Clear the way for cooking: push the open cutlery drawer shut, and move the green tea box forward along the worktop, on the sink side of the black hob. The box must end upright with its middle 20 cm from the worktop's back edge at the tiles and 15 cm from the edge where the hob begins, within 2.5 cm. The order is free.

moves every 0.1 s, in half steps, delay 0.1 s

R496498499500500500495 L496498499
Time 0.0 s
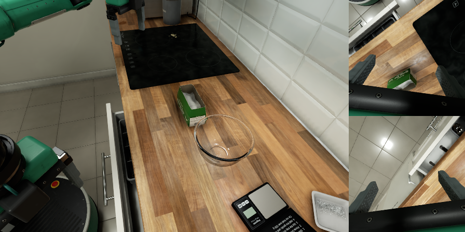C546 R453588274500600500548499588110e383527211 L467574404501600500548499588110e407559462

R493502509500498500500
R488510522501494498488
R481522540499488496500
R474532557499484496484
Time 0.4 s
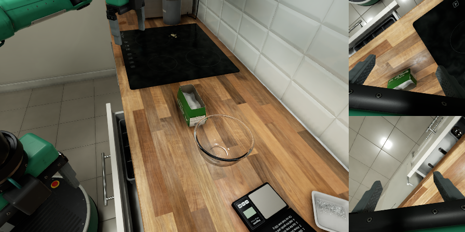C546 R452589277501600500545499589093e384527211 L467574404501600500548500588110e407559462

R467542574500480494500
R462550585500476494485
R462556583500476494500
R463564581500476494485
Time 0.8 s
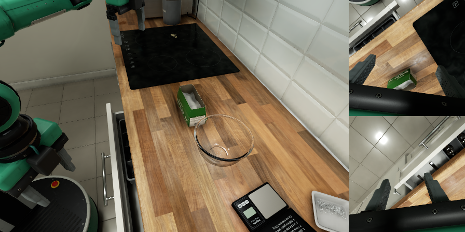C546 R445599294505600500530498595062e388530217 L467574404501600500548500588110e407559462

R466574571500476492500
R471584560500476492485e526536540
R475594545500474494500e523540536
R479602530500474494484e520550526
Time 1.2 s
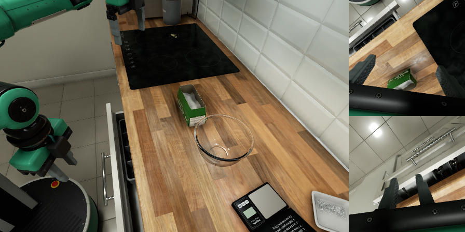C546 R439617309511599501512498599032e394537225 L467574404501600500548500588110e407559462

R486606515500476492500e515560514
R491608504500476492485
R492608498500476494500
R492608498500476494500
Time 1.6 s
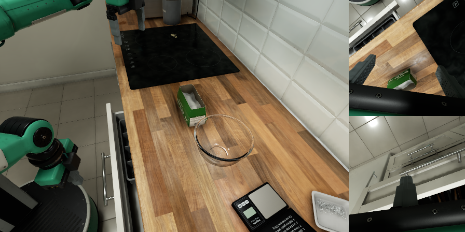C546 R436640312515599503493498600000e397549229 L467574404501600500548500588110e407559462

R494602498500476494500
R498594499500478494500
R506578502500482492500
R517560505501488488500
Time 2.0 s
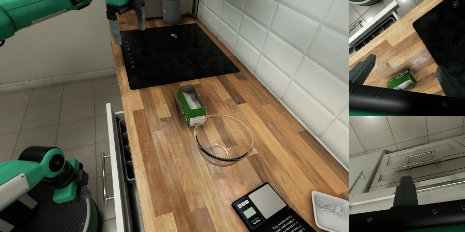C546 R436663312519598505476499597000e398562231 L467574404501600500548500588110e407559462

R535536510502494484500
R548514513505498481500
R560500517507500475500
R567496519508500471500
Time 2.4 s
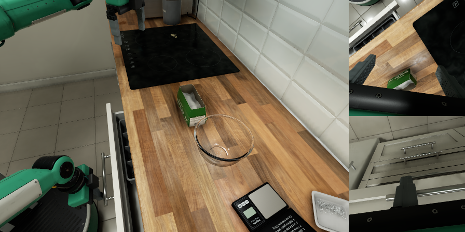C546 R444669314530595509472500596000e398569234 L467574404501600500548500588110e407559462

R577494521510500470500
R579492522510500470500 L500498500
R567492519508500473500
R550492514506500479500
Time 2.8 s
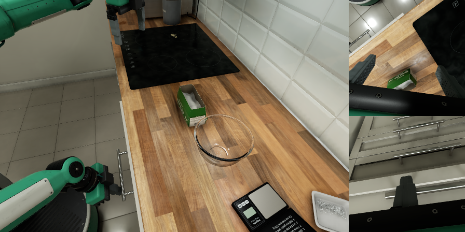C546 R460670319550585515472500596000e399574237 L468574404500600500548500588110e407559462

R528492510504500487500
R510494503
hold
R496498499
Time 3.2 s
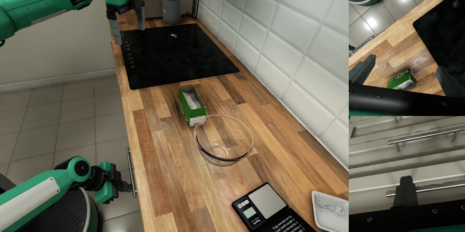C546 R466669321556581517472500596000e399577239 L467573404501600500548500588110e407559462

hold
R500500500
R503500503
R505498504
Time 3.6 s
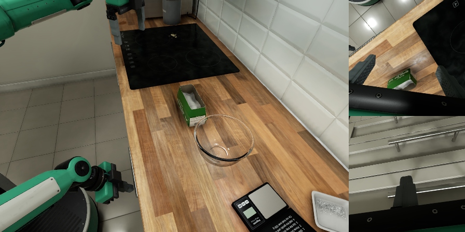C546 R467669321556581517472500596000e399577239 L467574404501600500548500588110e407559462

R508496502
R510496503
R510498503
R510498503e498514506
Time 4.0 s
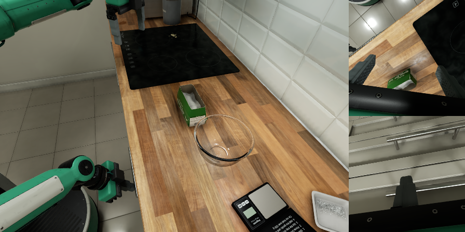C546 R469669321556581517472500596000e399577241 L467573403501600500548500588110e407559462

R498498499e499502502
hold
R496498499
hold
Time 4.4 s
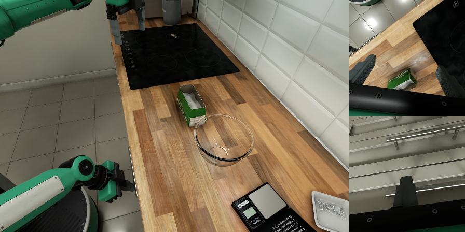C546 R469669321556581517471500596000e399577241 L468574404500600500548500588110e407559462

hold
R499498498
R495496496 L501500496499502498500
R483494493 L515506492495508496500
R469488491 L533514484491514493500
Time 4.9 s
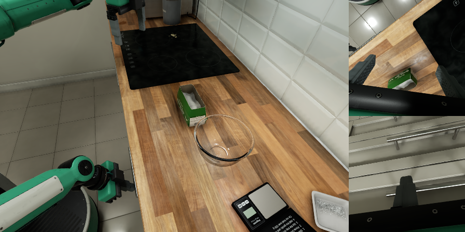C546 R468668321556581517472500596000e399577241 L468574403502600499549500587110e407559462

R458478488e501496490 L554522476487520488500e517504492
R452462485 L566528471483526485500e517504490
R454442487 L576530465480530484500e518498488
R461430489 L576534465480530484497e520494489
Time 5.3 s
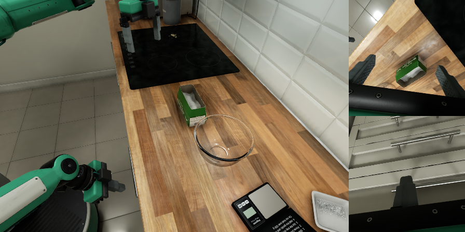C546 R459662318556581517472500596000e398573235 L481580398508599488563504578110e410559461

R475428493 L574532467480530482500e522490489
R485438496 L574532467480530482500
R488454499 L574532467480530482500
R492470498 L571536468480530482500e530478481
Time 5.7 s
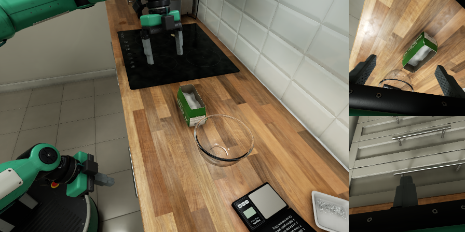C546 R455649317556581517472500596000e397564229 L498587391514595471579506560107e414557458

L567540469480530484500
R498496499 L560548471480528484497
L548558476482528483500
L534556482483524485500
